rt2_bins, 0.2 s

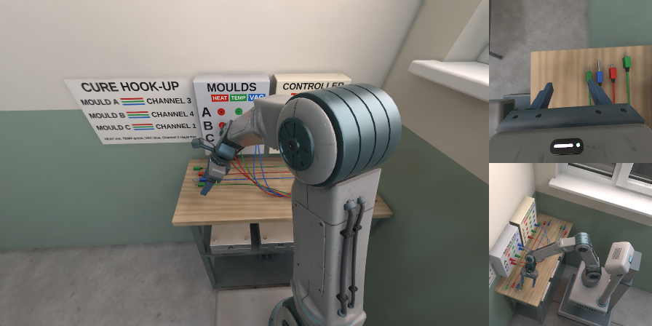R 455 261 63, -2 50 -87, 100 3 -1, 70. Base. Camera 8 146 539, 76 -4 -65, -6 -100 0

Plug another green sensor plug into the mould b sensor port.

0 128 139 117 128 130 121 5 128 128 128
